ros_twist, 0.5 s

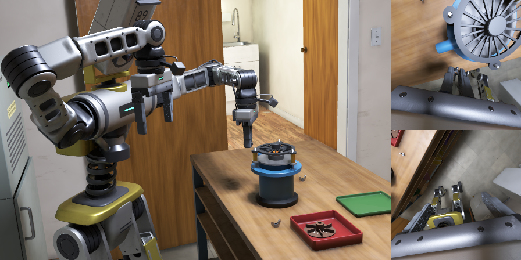R 296 -171 1223, 0 0 -100, 0 -100 0, 110. L 339 310 1038, 0 1 -100, 14 -99 -1, 12. Base. Camera 910 -1142 1497, -45 86 -25, 89 45 -6

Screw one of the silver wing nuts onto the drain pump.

right_twist: {linear: {x: 0.000, y: 0.000, z: 0.000}, angular: {x: 0.00, y: 0.00, z: 0.00}}
right_gripper: {position: 0.110}
left_twist: {linear: {x: 0.086, y: -0.117, z: 0.058}, angular: {x: 0.00, y: 0.00, z: -0.63}}
left_gripper: {position: 0.000}
cmd_vel: {linear: {x: 0.000, y: 0.000}, angular: {z: 0.000}}
